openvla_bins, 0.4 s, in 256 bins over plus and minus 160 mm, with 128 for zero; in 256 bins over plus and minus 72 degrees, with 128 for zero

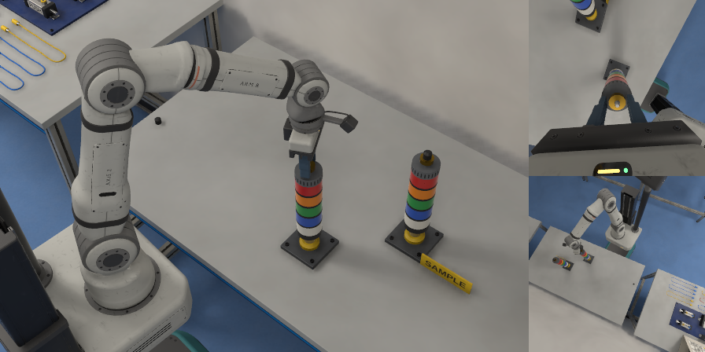R 91 -24 1531, 6 66 74, -27 73 -63, 36. Base. Camera 2194, -6 -65 -75

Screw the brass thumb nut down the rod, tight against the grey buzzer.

128 128 128 127 115 114 38 128 128 128
